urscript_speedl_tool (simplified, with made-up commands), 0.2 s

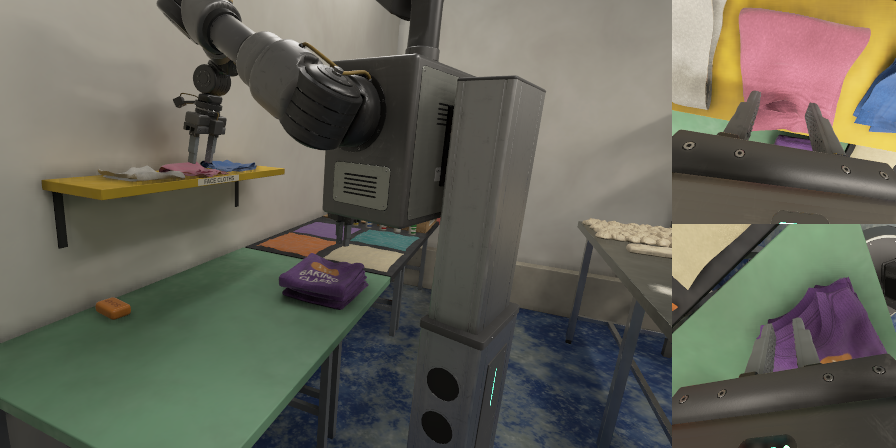R 43 348 1229, 0 100 0, 69 0 -73, 22. L -368 93 1086, -19 98 8, 39 0 92, 54. Base. Camera 467, 1 23 97, 100 -6 0

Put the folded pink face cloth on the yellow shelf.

right: speedl(in_tool([0.000, 0.000, 0.000, 0.00, 0.00, 0.00]), a=5)
right: rq_move(204)
left: speedl(in_tool([0.000, 0.002, 0.087, 0.00, -0.45, 0.00]), a=5)
left: rq_move(130)
set_base([0.000, 0.000, 0.00])
